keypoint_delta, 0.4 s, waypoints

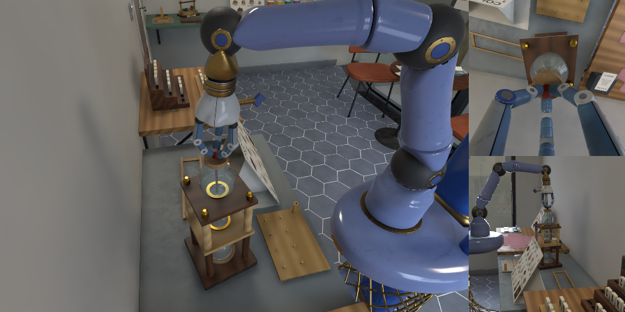R -36 374 467, -8 100 4, -10 3 -99, 11, tips 0 -14 146, 11 6 146, -12 6 146. Base. Camera 815, 1 64 77, 100 -2 0

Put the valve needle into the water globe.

R500497501500500504500501495t500499500i502501500m498501500 B500500500
